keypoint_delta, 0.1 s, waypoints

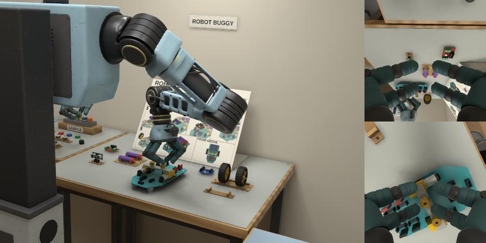R -32 470 1224, 12 97 -20, -86 0 -51, 18, tips 19 -17 109, 19 17 109, -19 15 109, -19 -15 109. L -363 402 1499, 36 91 -18, 45 0 89, 16, tips 19 16 109, 19 -16 109, -19 -16 109, -19 16 109. Base. Camera 534, 1 25 97, 100 -4 0

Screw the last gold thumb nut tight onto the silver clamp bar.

R496500493502499554555500526t500500500i500499500m500500500r500500501 L500500499503499505498499497t500501500i500500500m500499500r500501500 B500500500
